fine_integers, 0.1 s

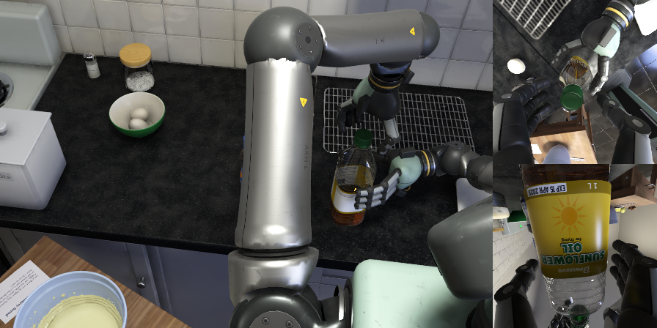R 586 103 145, -29 95 -8, -96 -29 0, 116, tips 0 -68 145, 23 65 147, 0 65 147, -23 65 146. L 585 96 276, 4 5 -100, -70 -71 -6, 77, tips 0 44 145, 23 -46 146, 0 -50 146, -23 -46 146. Camera -228 234 1087, 65 9 -75, 14 -99 0
58597,10270,14529,-14914,11036,13763,11596,0,-6821,14451,2303,6529,14670,0,6546,14676,-2303,6510,14648,58496,9584,27573,-28552,11692,-237,7680,0,4443,14463,2303,-4582,14602,0,-5007,14631,-2303,-4596,14603

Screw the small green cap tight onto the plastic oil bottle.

58604,10256,14525,-14912,11038,13761,11641,0,-6855,14448,2303,6580,14660,0,6590,14668,-2303,6560,14637,58521,9593,27577,-28554,11692,-243,7552,0,4525,14458,2303,-4474,14623,0,-4703,14633,-2303,-4400,14654
